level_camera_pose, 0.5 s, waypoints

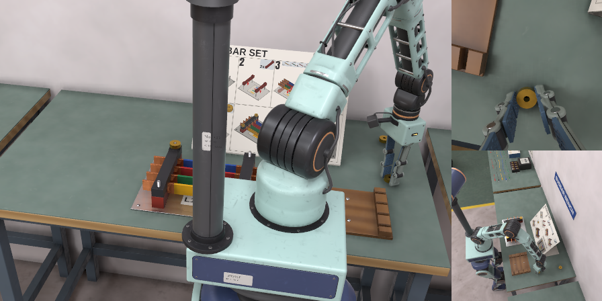R 465 836 1180, 0 100 0, -36 0 93, 27. Base. Camera 860, 2 55 84, 100 -3 0
R616709545500600500464500593027 B500500500

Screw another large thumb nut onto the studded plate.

R609694545500600501412500548016
